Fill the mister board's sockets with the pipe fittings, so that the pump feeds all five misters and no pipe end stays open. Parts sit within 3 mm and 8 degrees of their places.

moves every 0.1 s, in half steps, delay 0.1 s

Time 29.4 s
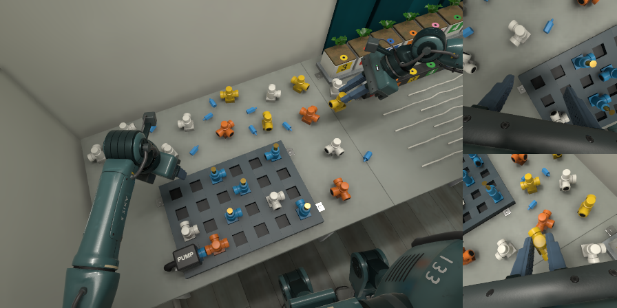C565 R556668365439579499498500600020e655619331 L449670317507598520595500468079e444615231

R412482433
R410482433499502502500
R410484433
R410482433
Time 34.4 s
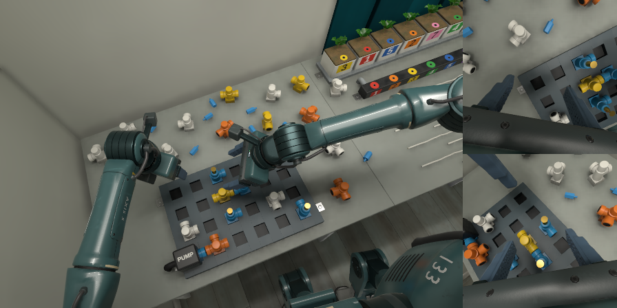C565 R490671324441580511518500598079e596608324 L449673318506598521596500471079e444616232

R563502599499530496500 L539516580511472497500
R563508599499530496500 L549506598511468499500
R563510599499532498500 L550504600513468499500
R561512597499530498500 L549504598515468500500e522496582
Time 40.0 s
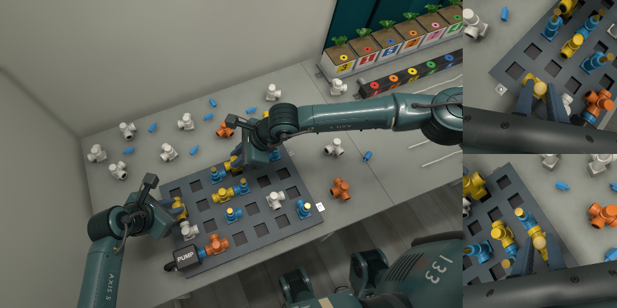C565 R489682330449586500499500600020e590620321 L455681298534585541577500436020e448618204

R501498498500498500500
R500500500
R501500502500500500500
R500500500
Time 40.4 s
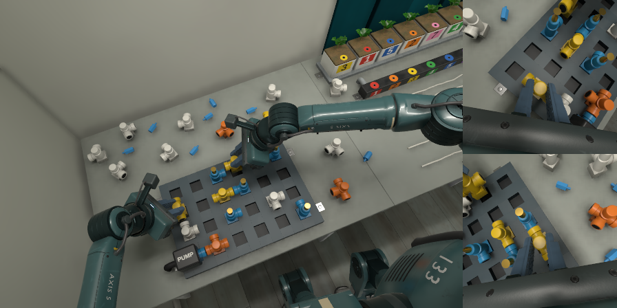C565 R489681330449586499499500600020e590621321 L455681298534585540577500436020e448618204

R501502498 L499506502498500499500
R501506496 L497512503
R502512499 L498518501
R500516500 L500522500
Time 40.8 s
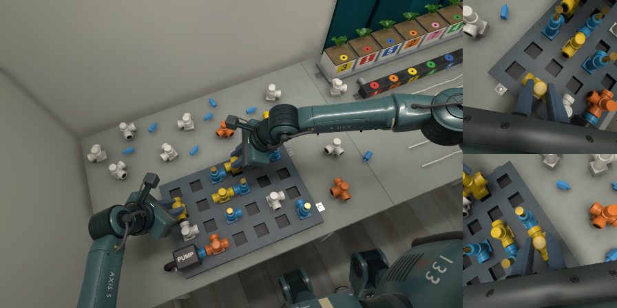C565 R489683329449586499499500600020e591621321 L454683298534585540577499436020e448618205

R500518500 L500524500
R500518500 L500524500
R500520500 L498516499
R500520500
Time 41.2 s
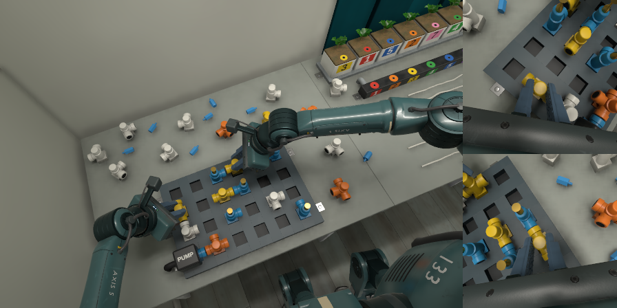C565 R489686329449586499498500600020e590623321 L454688298534585540577499436020e448618206

L500502500
R499506502
hold
hold
R499498502502500499540 L499502502500498500540
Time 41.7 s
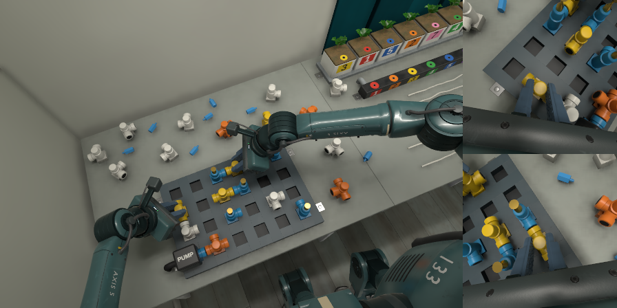C565 R489688329449586499499500600020e590624321 L454688298534585540577499436020e448619206

R499496502502500499540 L499498502500498500540
R500490500500500500540 L500492500500500500540
R501482498500500500540 L500484500500500500540
R500464500500500500539 L500474500500500500539
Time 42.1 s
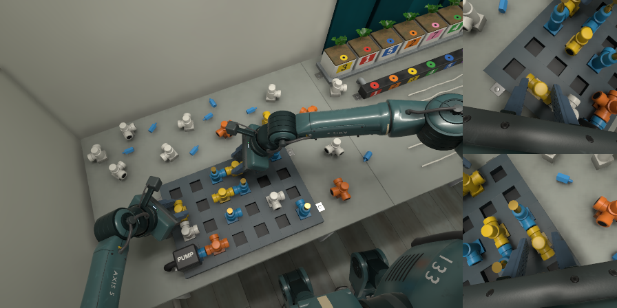C565 R489687329449586500499500600046e590623321 L454687298534585540577499436046e448618205

R503446503500504500500 L500466506
R522436518499516498500 L500460525498496501500
R542438538499528496500 L500460548495490505500
R563462558499534496500 L499470566492486506500
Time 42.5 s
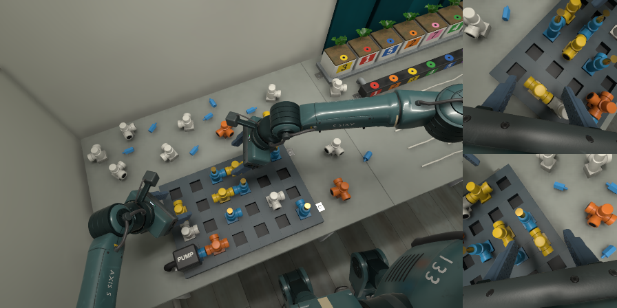C565 R492676332450587503506500600080e594614324 L454680301532586540578499438080e447618208

R577490570499536496500 L497480574492484506500
R584506576499536496500 L499486576492482506500
R584508574499536496500e559476520 L499492576492482506500e492490578
R586506574497536495500e556476517 L499496576490482506500
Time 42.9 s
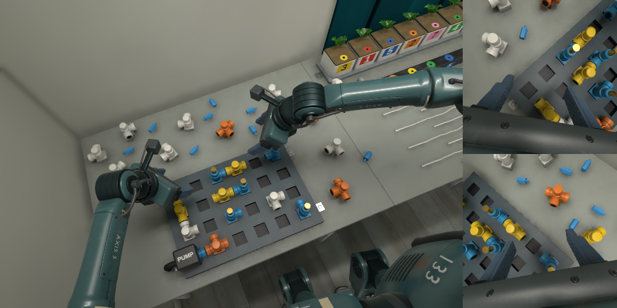C565 R508673346455588515531499595080e607608329 L454676316524590538585499447080e444618224

R586506574497536495500 L497496576490480506500
R586506574497536495500 L499502574490480506500
R586506574497536495500 L499502576490482506500
R584506574497536497500 L499502574491484504500
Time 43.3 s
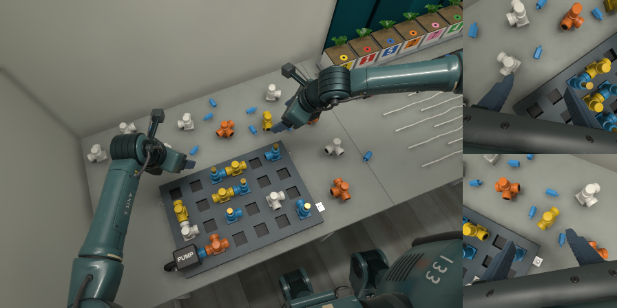C565 R528675363464590525558500582080e618605332 L453676334515593533592499461080e446616242

R586506574497536497500 L499502576491482504500
R584506574497536497500 L499504574491482504500
R585506572497536495500 L499506574491482504500
R585508572497536497500 L500508572491482504500
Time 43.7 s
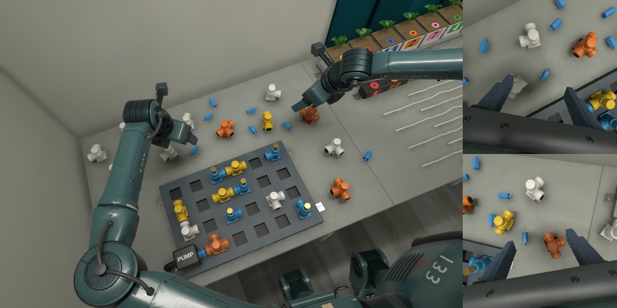C565 R544676377472591531575500566080e627606333 L452676348509596528596499471080e451615261

R585510572497536497500 L500510572491482504500
R586512572497536497500 L501512568491484504500
R580514566497532497500 L501514560491486502500
R563520552498524499500 L500520541
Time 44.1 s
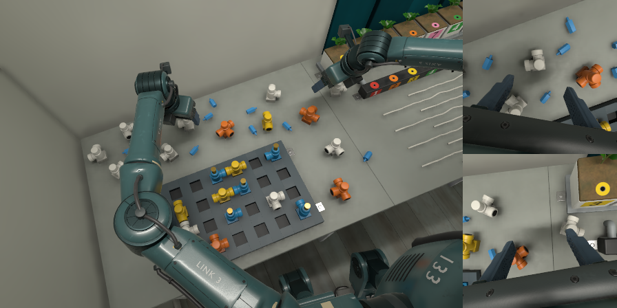C565 R563678393484592535591500542080e632608333 L452679364504598521599500484080e464617279

R539524533498512499500 L500520523
R517516515 L498514508
hold
R500500500
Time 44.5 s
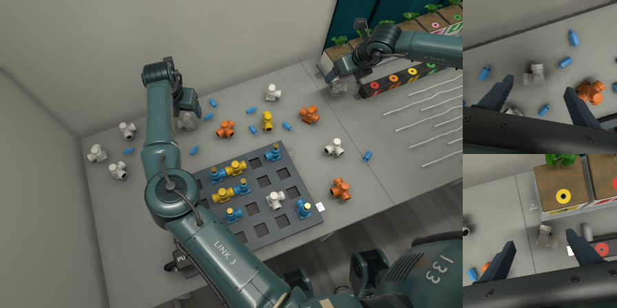C565 R569682397486593534593500537080e633610334 L452682367503598521599500485080e467619283

L498500499
R500504500500500500460 L498504501500498500460
R503520497500500500460e498504501 L498522501500498500460
R505540495500500500460e498510501 L499540504500500500460
